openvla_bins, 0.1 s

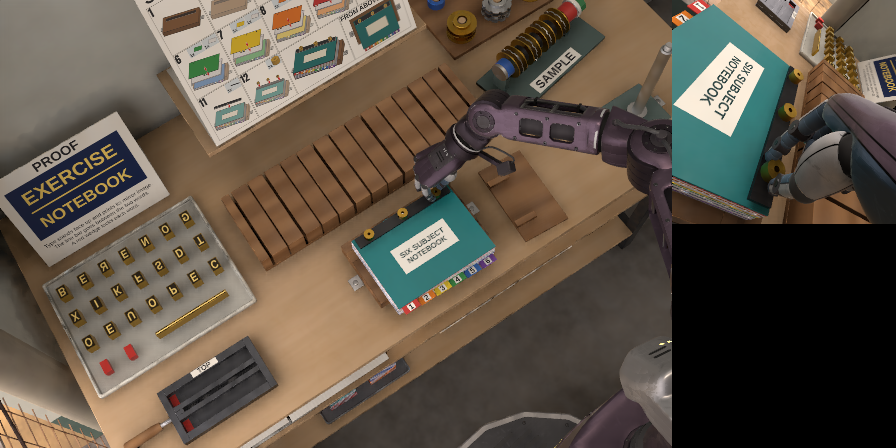R 173 -57 1445, 8 39 92, -92 38 -9, 2, tips 6 28 105, 20 47 106, 6 38 59, -8 34 53, -18 33 47. Base. Camera 1413, -9 -38 -92

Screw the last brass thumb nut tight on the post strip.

128 128 128 128 128 128 0 128 128 128 127 128 128 128 128 128 128 128 128 128 128 128 128 128 128
